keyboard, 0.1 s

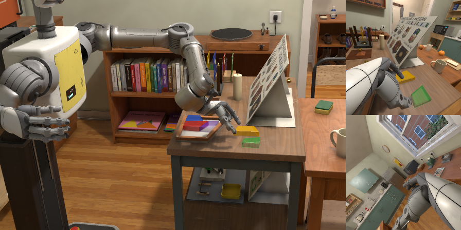R -316 484 1071, 92 10 37, 37 3 -93, 104, tips 9 -10 133, 25 112 135, 7 113 135, -11 113 131. L 194 761 1520, 63 75 -21, -30 -2 -95, 37, tips 13 -14 134, 16 -87 135, 7 -47 81, -11 -43 71. Base. Camera 827, -2 42 91, 100 5 0

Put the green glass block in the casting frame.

L> d8 f1 s8 q4 x1
